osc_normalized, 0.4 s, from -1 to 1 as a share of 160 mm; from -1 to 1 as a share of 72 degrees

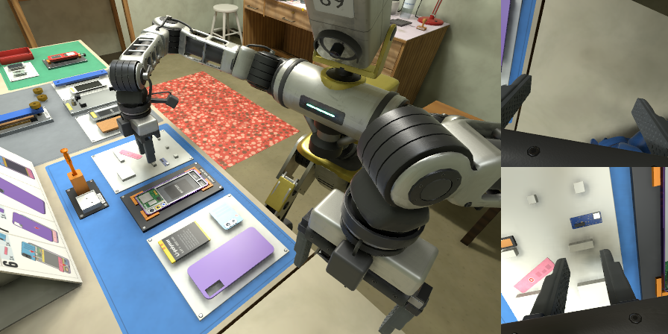R 403 -303 41, 0 0 -100, 12 99 0, 34. L 450 250 177, 0 0 -100, 0 100 0, 110. Base. Camera 661 275 523, -56 -49 -66, -68 73 4

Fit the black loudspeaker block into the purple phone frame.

[-0.239, -0.404, 0.001, 0.000, 0.000, 0.000, 0.38, 0.000, 0.000, 0.000, 0.000, 0.000, 0.000, -1.00, 0.000, 0.000, 0.000]
